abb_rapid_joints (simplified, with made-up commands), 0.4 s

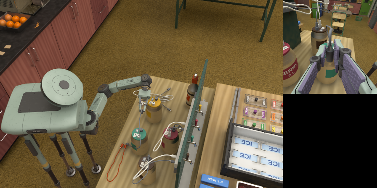R joints -80 84 67 95 16 93 61, 606 78 303, -17 -96 -22, -98 16 9, 16. Torso joints 538. Base. Camera 611 -1136 1822, 0 67 -75, 100 -4 -4
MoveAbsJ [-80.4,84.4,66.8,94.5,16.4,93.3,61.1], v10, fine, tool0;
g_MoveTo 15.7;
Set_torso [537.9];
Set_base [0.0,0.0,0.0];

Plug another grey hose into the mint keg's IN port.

MoveAbsJ [-77.6,78.6,67.5,106.5,18.0,81.7,63.7], v300, fine, tool0;
g_MoveTo 0.5;
Set_torso [540.2];
Set_base [0.1,0.1,0.0];
